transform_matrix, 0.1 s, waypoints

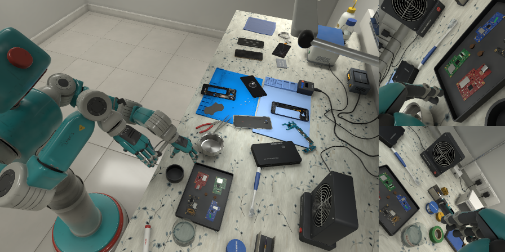R 416 1 258, 0 0 -100, 100 0 0, 63, tips 10 -8 81, 14 69 82, 3 70 83, -8 70 80, -19 69 68. L 479 141 74, 0 0 -100, -98 -18 0, 63, tips 10 8 81, 16 -69 82, 4 -70 83, -7 -26 44, -14 -26 40. Camera 613 -280 740, -18 63 -75, 94 32 4
right matrix: 0.000 1.000 -0.002 0.416 1.000 0.000 -0.002 0.001 -0.002 -0.002 -1.000 0.258; gripper: 0.063; thumb: 0.010 -0.008 0.081; index: 0.014 0.069 0.082; middle: 0.003 0.070 0.083; ring: -0.008 0.070 0.080; little: -0.019 0.069 0.068
left matrix: 0.177 -0.984 0.003 0.479 -0.984 -0.177 -0.003 0.141 0.003 -0.002 -1.000 0.074; gripper: 0.063; thumb: 0.010 0.008 0.081; index: 0.016 -0.069 0.082; middle: 0.004 -0.070 0.083; ring: -0.007 -0.026 0.044; little: -0.014 -0.026 0.040

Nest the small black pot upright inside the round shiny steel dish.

right matrix: 0.000 1.000 -0.001 0.416 1.000 0.000 -0.001 0.001 -0.001 -0.001 -1.000 0.258
left matrix: 0.168 -0.986 0.001 0.463 -0.986 -0.168 -0.004 0.112 0.004 0.000 -1.000 0.068; index: 0.015 -0.069 0.082; middle: 0.003 -0.070 0.083; ring: -0.007 -0.026 0.045; little: -0.014 -0.026 0.041
